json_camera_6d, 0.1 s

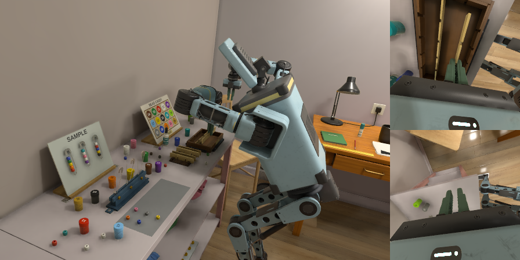R 230 -207 1862, -9 92 39, 92 22 -33, 13. L 84 16 1584, -8 93 37, 92 21 -33, 3. Base. Camera 677, 8 -92 -38
{"right": {"position": [0.230, -0.207, 1.862], "rotation": [0.391, -0.326, 0.861, 0.917, 0.225, -0.331], "gripper": 0.013}, "left": {"position": [0.084, 0.016, 1.584], "rotation": [0.386, -0.315, 0.867, 0.919, 0.211, -0.332], "gripper": 0.003}, "base": [0.000, 0.000, 0.000]}

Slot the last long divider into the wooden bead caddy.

{"right": {"position": [0.230, -0.207, 1.862], "rotation": [0.391, -0.325, 0.861, 0.917, 0.225, -0.331], "gripper": 0.013}, "left": {"position": [0.089, 0.016, 1.605], "rotation": [0.386, -0.321, 0.865, 0.919, 0.215, -0.331], "gripper": 0.000}, "base": [0.000, 0.000, 0.000]}
